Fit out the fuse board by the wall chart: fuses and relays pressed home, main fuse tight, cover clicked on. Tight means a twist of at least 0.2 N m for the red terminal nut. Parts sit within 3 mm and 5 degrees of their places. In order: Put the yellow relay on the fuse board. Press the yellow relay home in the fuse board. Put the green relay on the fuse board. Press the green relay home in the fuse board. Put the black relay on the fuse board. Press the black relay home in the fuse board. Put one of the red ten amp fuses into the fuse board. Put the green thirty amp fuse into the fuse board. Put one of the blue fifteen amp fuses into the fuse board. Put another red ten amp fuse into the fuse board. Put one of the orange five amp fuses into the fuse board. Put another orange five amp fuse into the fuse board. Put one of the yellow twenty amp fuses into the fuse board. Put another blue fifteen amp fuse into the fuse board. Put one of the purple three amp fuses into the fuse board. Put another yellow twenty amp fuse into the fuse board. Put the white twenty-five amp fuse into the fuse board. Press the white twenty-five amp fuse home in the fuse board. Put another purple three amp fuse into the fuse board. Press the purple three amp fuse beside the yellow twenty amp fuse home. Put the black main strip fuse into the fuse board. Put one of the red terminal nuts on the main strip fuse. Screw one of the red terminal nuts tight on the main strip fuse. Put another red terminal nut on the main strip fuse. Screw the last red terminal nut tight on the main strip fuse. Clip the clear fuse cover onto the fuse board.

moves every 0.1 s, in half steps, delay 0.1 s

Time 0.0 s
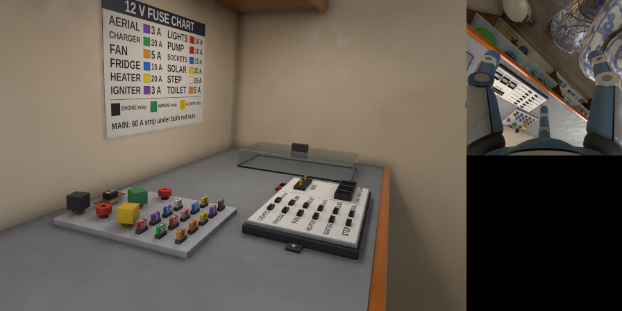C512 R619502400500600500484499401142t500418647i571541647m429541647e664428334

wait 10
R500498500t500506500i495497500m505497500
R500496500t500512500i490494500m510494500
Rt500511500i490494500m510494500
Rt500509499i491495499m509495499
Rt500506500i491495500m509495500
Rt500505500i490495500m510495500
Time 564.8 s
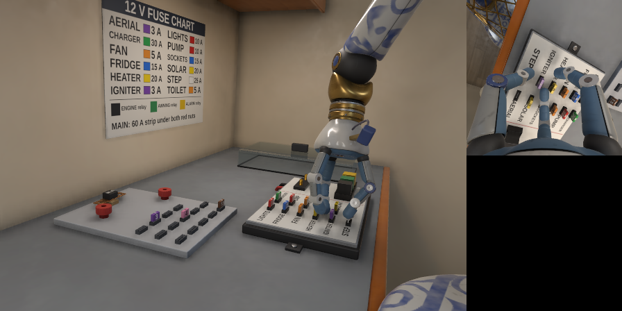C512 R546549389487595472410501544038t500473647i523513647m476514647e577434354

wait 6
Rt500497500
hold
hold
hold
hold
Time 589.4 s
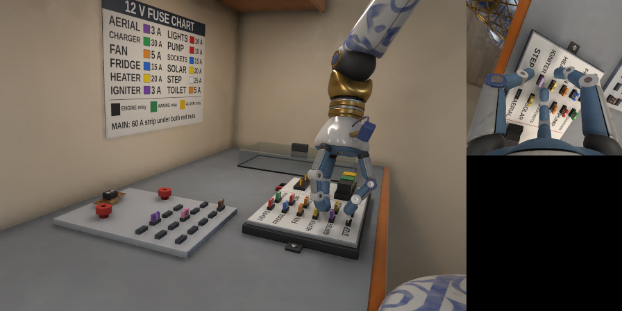C512 R546548390487595471410502544038t500474646i523513647m476514647e577434354

hold
hold
hold
hold
hold
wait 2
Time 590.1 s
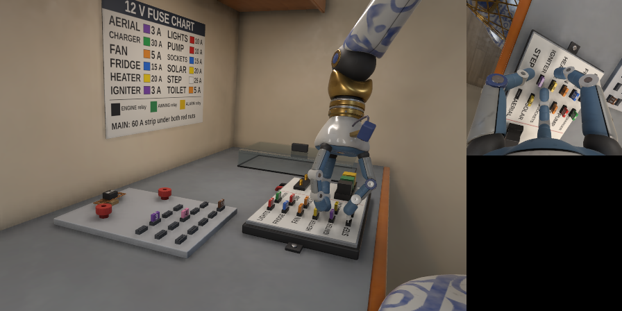C512 R546547390487595471410502544038t500474646i523513647m476514647e577433354

hold
hold
hold
hold
hold
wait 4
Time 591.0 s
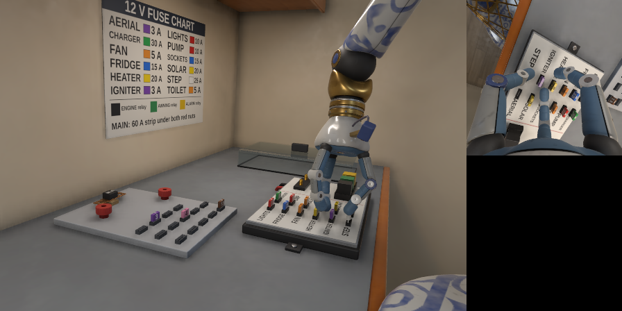C512 R546547390487595471410502544037t500474646i523513647m476514647e577433354

hold
hold
hold
hold
hold
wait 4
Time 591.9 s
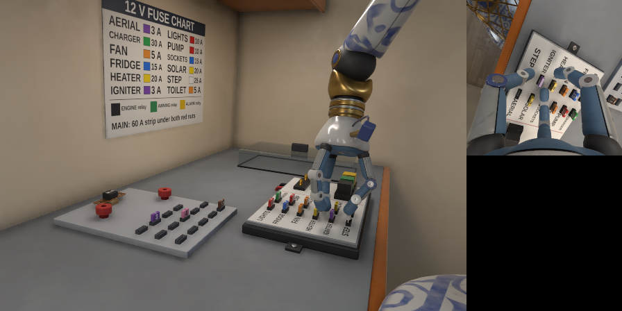C512 R546547390487595471410502544038t500474646i523513647m476514647e577433354

hold
hold
hold
hold
hold
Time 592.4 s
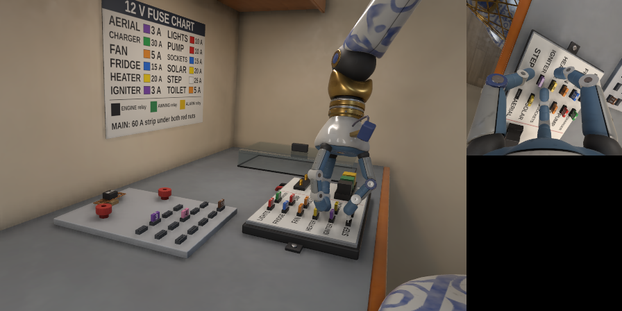C512 R546547390487595471410502544038t500474646i523513647m476514647e577433354

hold
hold
hold
hold
hold
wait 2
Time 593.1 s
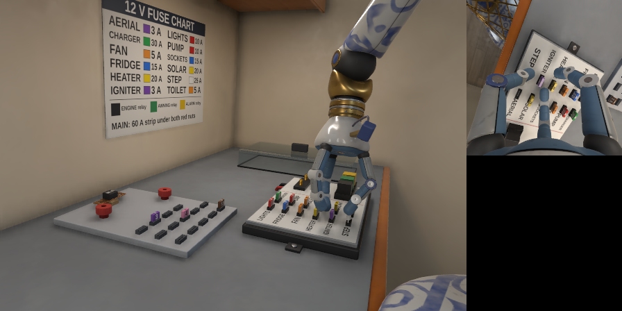C512 R546547390487595471410502544038t500474646i523513647m476514647e577433354

hold
hold
hold
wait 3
Rt500492503
hold
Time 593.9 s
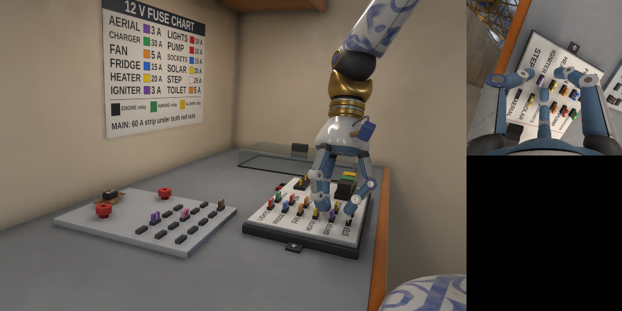C512 R546547390487595471410502544038t500474646i523513647m476514647e577433354

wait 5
Rt500492502
hold
hold
hold
hold
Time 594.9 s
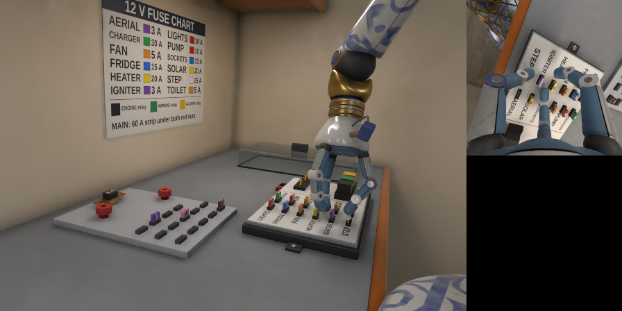C512 R546548390487595471410502544038t500474646i523513647m476514647e577434354

Rt500493503
hold
hold
hold
hold
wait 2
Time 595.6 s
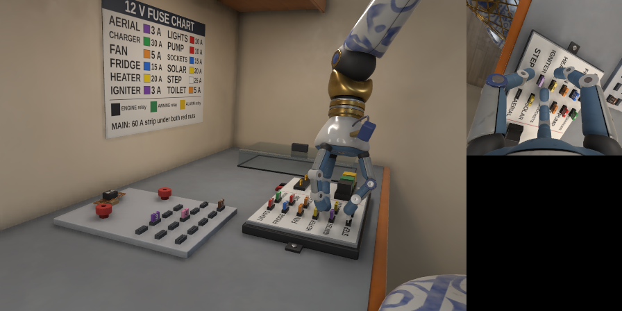C512 R546547390487595471410502544038t500474646i523513647m476514647e577433354

hold
hold
hold
hold
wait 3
Rt500492502
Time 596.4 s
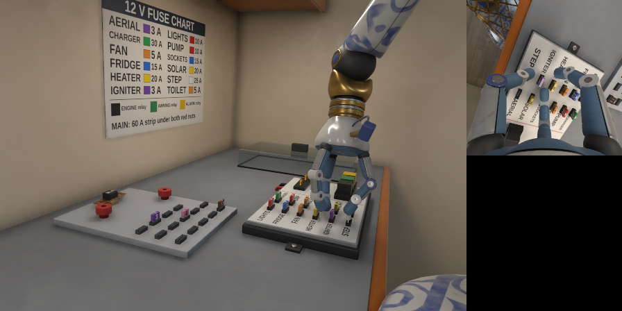C512 R546547390487595470410502544037t500474646i523513647m476514647e577434354

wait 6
Rt500493503
hold
hold
hold
hold
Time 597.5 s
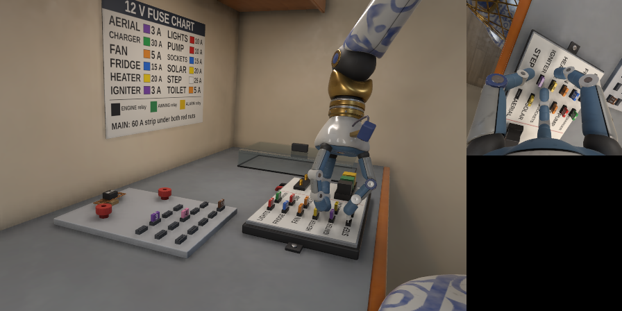C512 R546547390487595471410502544038t500474646i523513647m476514647e577433354

hold
hold
hold
hold
hold
hold
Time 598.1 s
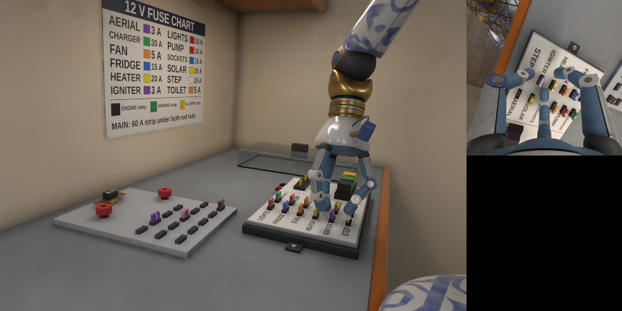C512 R546547390487595471410502544038t500474646i523513647m476514647e577434354

hold
hold
hold
hold
hold
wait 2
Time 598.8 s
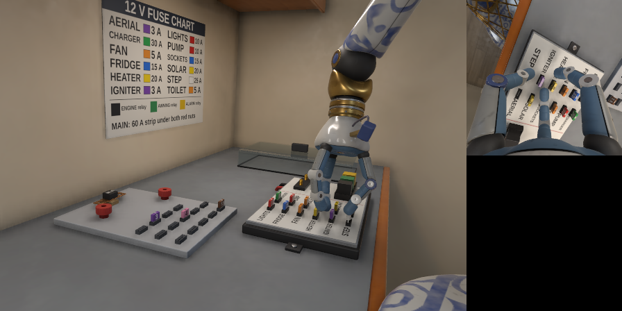C512 R546547390487595471410502544038t500474646i523513647m476514647e577434354

hold
hold
hold
hold
hold
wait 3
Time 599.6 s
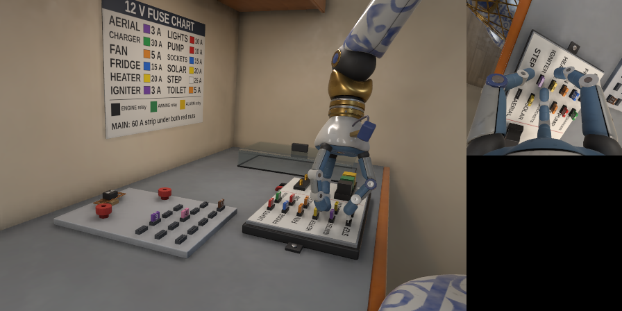C512 R546547390487595471410502544037t500474646i523513647m476514647e577433354

hold
hold
hold
hold
hold
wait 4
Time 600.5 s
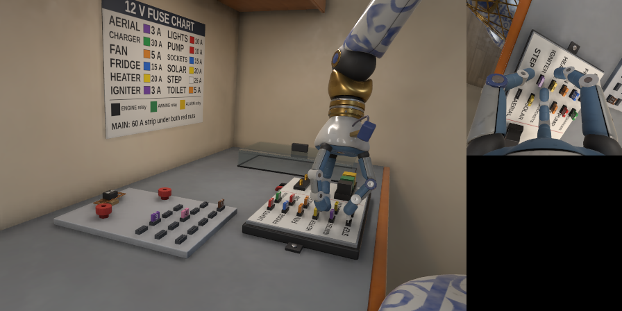C512 R546547390487595471410502544038t500474646i523513647m476514647e577433354

hold
hold
hold
hold
Rt500492502
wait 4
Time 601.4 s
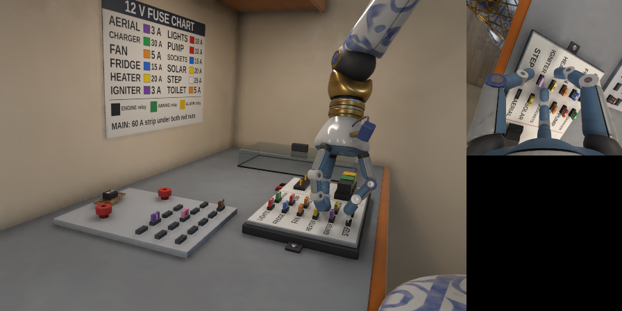C512 R546548390487595471410502544038t500473646i523513647m476514647e577434354

hold
Rt500493503
hold
hold
hold
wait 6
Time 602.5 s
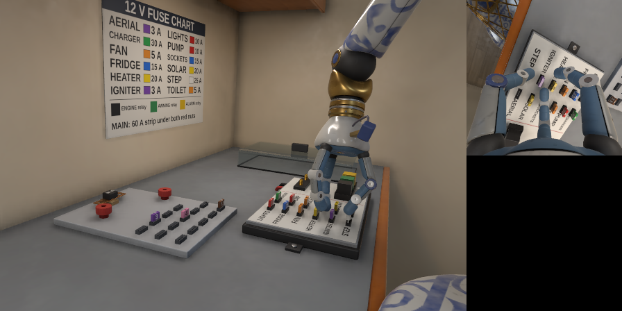C512 R546547390487595471410502544038t500474646i523513647m476514647e577433354

hold
hold
hold
hold
hold
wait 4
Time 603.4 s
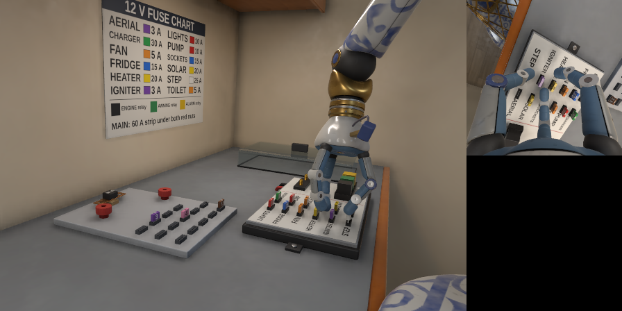C512 R546547390487595471410502544038t500474646i523513647m476514647e577433354

hold
hold
hold
hold
hold
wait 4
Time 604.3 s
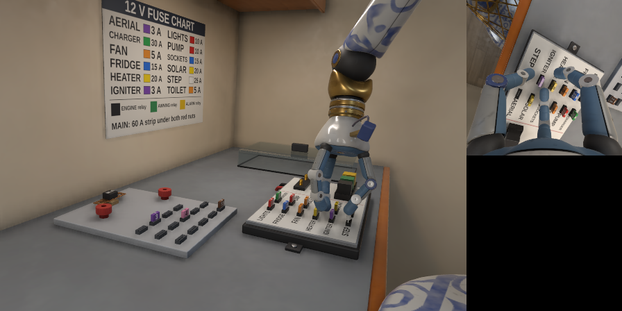C512 R546547390487595471410502544038t500474646i523513647m476514647e577433354

hold
hold
hold
hold
hold
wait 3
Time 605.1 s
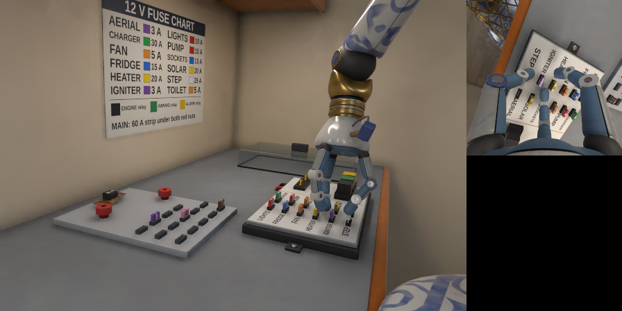C512 R546547390487595471410502544038t500474646i523513647m476514647e577434354

hold
hold
hold
hold
hold
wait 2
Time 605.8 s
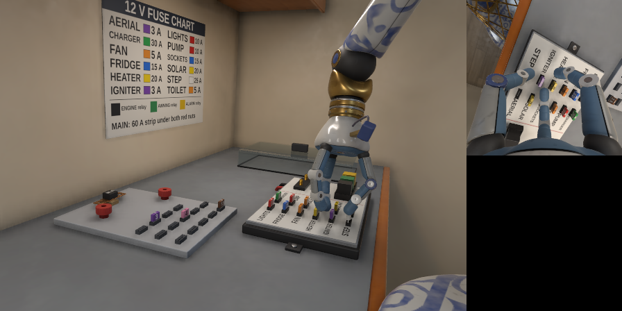C512 R546547390487595471410502544038t500474646i523513647m476514647e577434354

hold
hold
hold
hold
hold
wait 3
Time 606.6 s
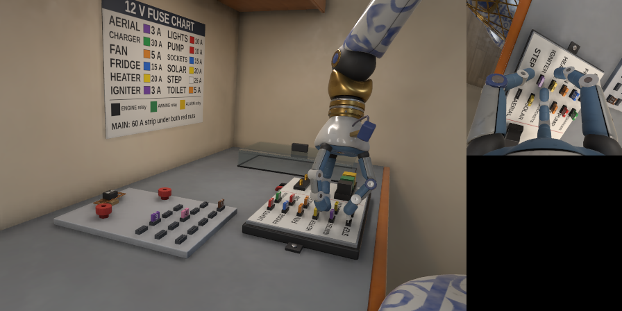C512 R546547390487595471410502544038t500474646i523513647m476514647e577434354

hold
hold
hold
hold
hold
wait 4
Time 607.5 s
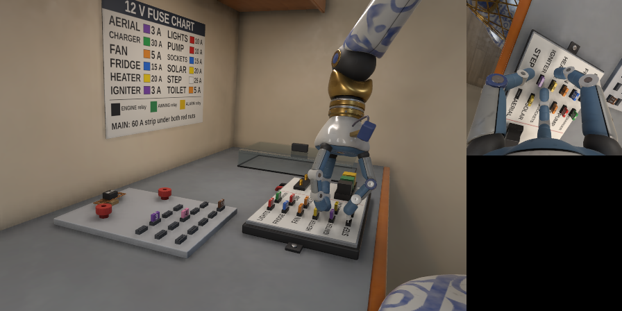C512 R546547390487595471410502544038t500474646i523513647m476514647e577433354

hold
hold
hold
hold
hold
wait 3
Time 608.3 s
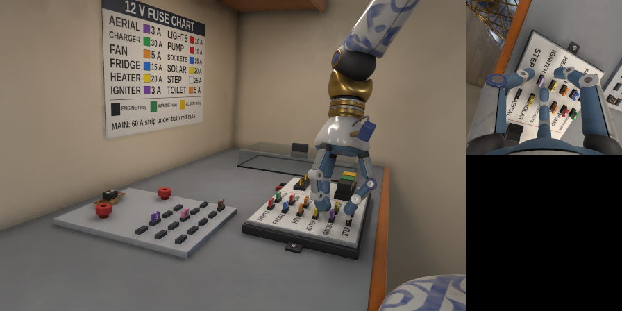C512 R546547390487595470410502544038t500474646i523513647m476514647e577434354

hold
hold
hold
hold
hold
hold
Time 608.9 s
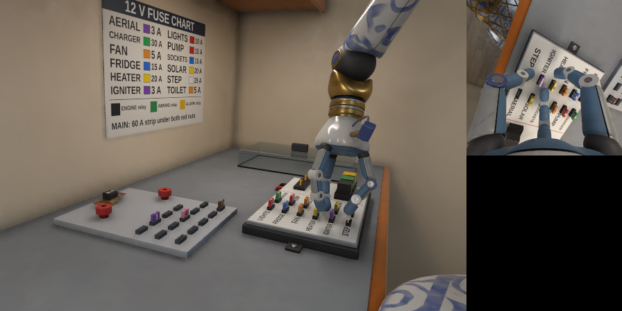C512 R546547390487595471410502544038t500474646i523513647m476514647e577434354

hold
hold
hold
hold
hold
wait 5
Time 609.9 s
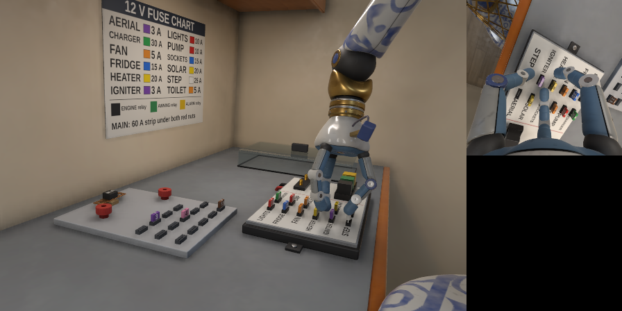C512 R546547390487595471410502544038t500474646i523513647m476514647e577434354

hold
hold
hold
hold
hold
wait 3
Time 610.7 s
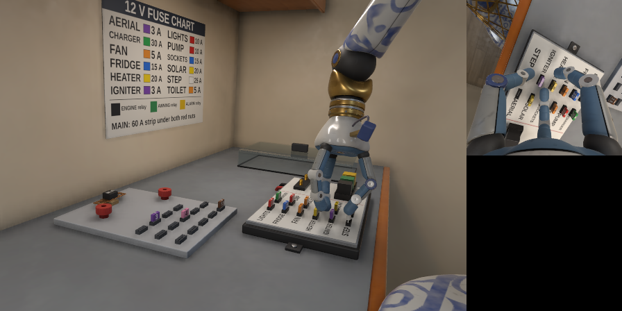C512 R546547390487595471410502544038t500474646i523513647m476514647e577434354

hold
hold
hold
hold
hold
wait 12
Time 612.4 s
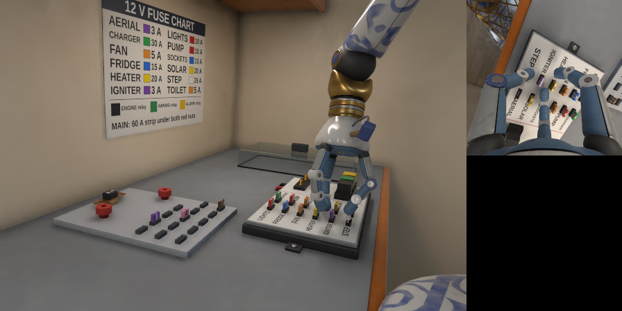C512 R546547390487595471410502544038t500474646i523513647m476514647e577434354

hold
hold
hold
hold
hold
hold
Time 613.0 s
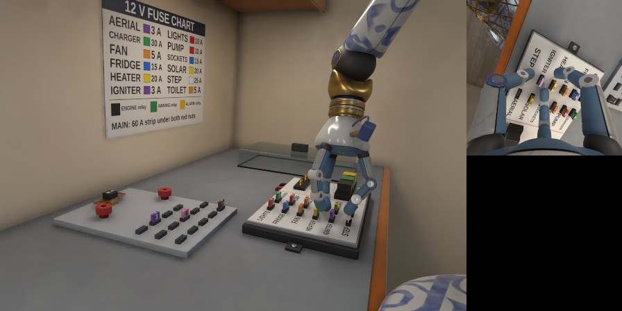C512 R546547390487595470410502544038t500474646i523513647m476514647e577434354

hold
hold
hold
hold
hold
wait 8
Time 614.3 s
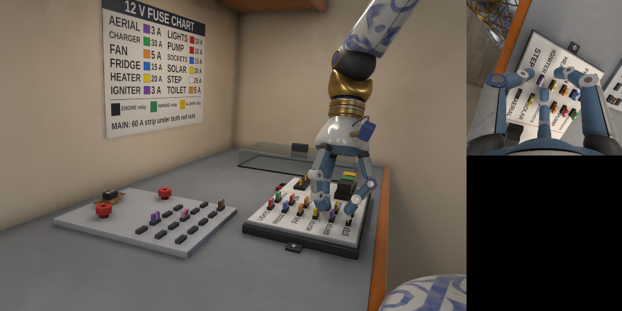C512 R546547390487595471410502544038t500474646i523513647m476514647e577434354

hold
hold
hold
hold
hold
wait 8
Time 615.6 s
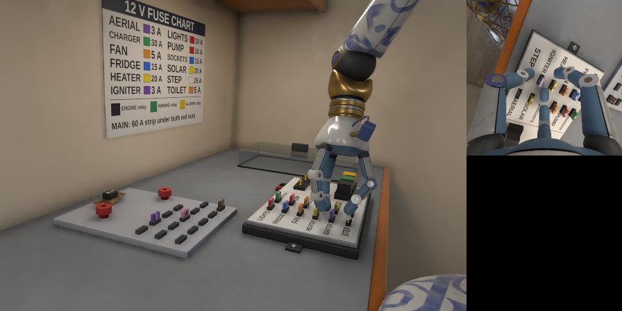C512 R546547390487595471410502544038t500474646i523513647m476514647e577434354

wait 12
Rt500493503
hold
hold
hold
Rt500493502
hold
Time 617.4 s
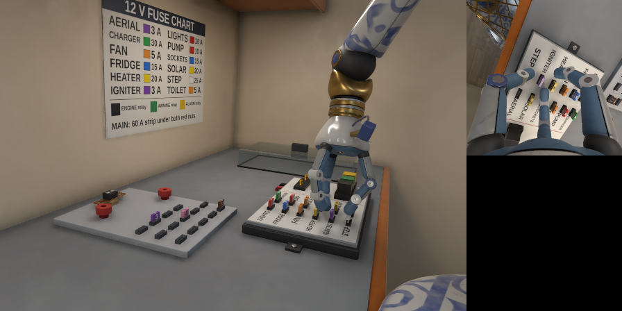C512 R546547390487595470410502544038t500474647i523513647m476514647e577433354

hold
hold
hold
hold
hold
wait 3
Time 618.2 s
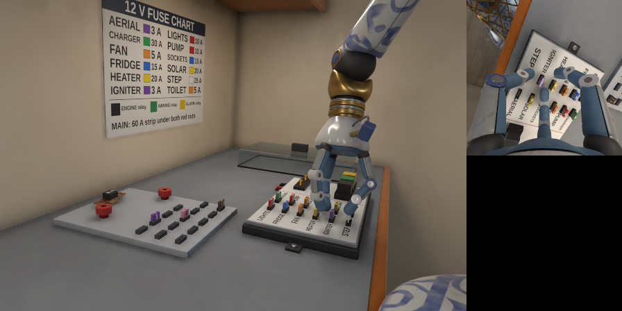C512 R546547390487595471410502544038t500474646i523513647m476514647e577434354

hold
hold
hold
hold
hold
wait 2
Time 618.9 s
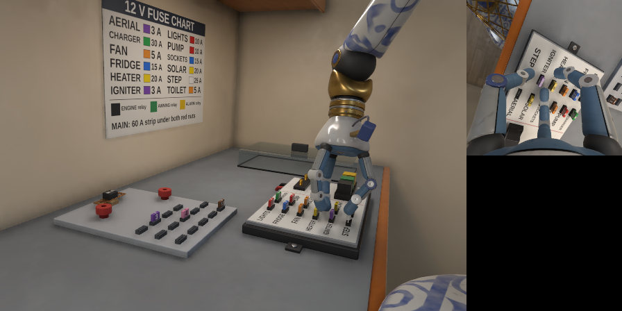C512 R546547390487595471410502544038t500474646i523513647m476514647e577434354

hold
hold
hold
hold
hold
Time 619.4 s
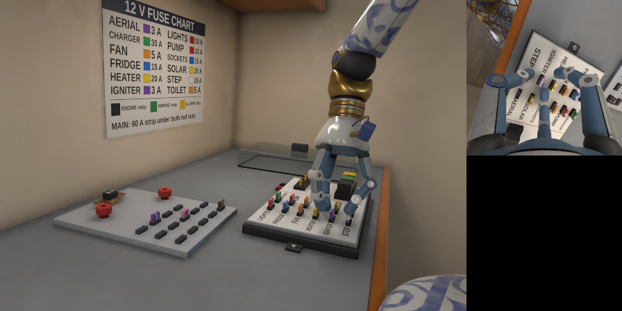C512 R546547390487595471410502544038t500474646i523513647m476514647e577434354

hold
hold
hold
hold
hold
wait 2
